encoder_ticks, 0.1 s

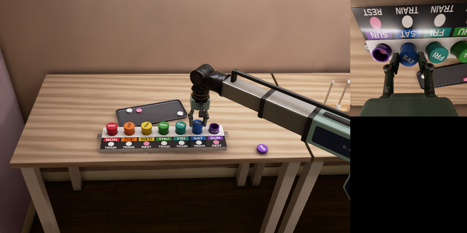R joints 43 88 136 136 0 -88 46, 587 -497 918, 0 0 -100, 100 2 0, 43. Torso joints 684. Base. Camera 753 573 1842, -5 -77 -64, -100 4 3
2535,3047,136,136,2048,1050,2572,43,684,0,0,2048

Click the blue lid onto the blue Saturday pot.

2535,3043,136,136,2048,1054,2572,34,684,0,0,2048
